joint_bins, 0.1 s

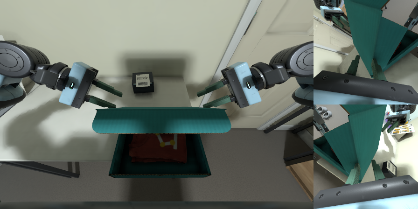R joints 105 62 -57 118 121 -65 -99, 457 -148 188, -1 81 -59, 50 51 70, 35. L joints 109 60 -60 119 119 -62 -96, 456 130 188, 1 -80 -60, -49 52 -70, 36. Torso joints 276. Base. Head 0 49. Camera 230 0 424, 66 0 -75, 0 -100 0

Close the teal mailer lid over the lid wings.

125 130 128 132 126 132 123 89 125 130 128 132 126 131 123 88 128 128 128 128 128 128
